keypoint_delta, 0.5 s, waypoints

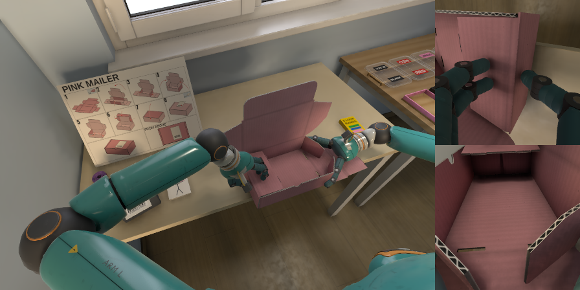R 261 628 407, -94 24 -26, -27 -2 96, 126, tips 0 -91 135, 12 86 139, -12 85 140. L 58 576 323, 42 89 14, -85 45 -27, 32, tips 0 24 145, 12 -27 148, -12 -24 146. Base. Camera 657, -6 78 62, 100 8 0

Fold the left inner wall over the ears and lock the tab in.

R498500500500500500500500500t500504502i500497501m500497502 L561532521381497461383551463t500500500i500506498m500502501 B500500500
